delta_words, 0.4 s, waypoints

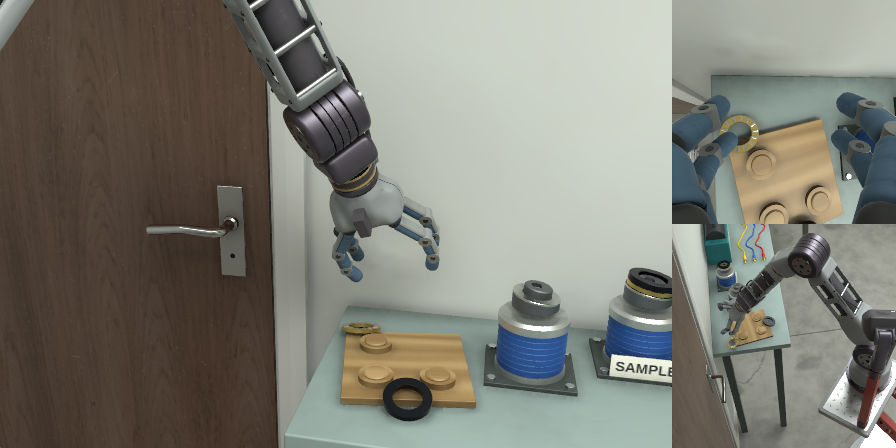R 78 353 900, 35 84 42, 93 -26 -25, 90, tips 19 -53 147, 18 53 147, -18 53 147, -18 -53 147. Base. Camera 471, 0 32 95, 100 0 0

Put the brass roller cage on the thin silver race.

R left 27 down 19 away 23 tipaway 10 ccw 13 tipleft 7t500500500i500500500m500500500r500500500 B500500500
